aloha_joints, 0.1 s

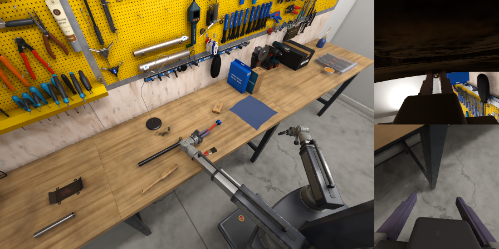R joints 40 8 8 0 -61 0, 457 -511 784, 37 -31 -88, -64 -77 1, 80. L joints 11 126 138 74 -89 90, 748 73 929, 19 -94 -27, 98 20 0, 13. Torso joints 504. Camera 189 589 1930, 54 -33 -78, -54 -84 -1
[0.194, 0.126, 0.138, 1.300, -1.561, 1.575, 0.16, 0.696, 0.008, 0.008, -0.005, -1.070, -0.005, 0.99, 0.504]

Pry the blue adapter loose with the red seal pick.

[0.194, 0.126, 0.138, 1.292, -1.562, 1.577, 0.01, 0.696, 0.008, 0.008, -0.005, -1.071, -0.005, 0.99, 0.504]
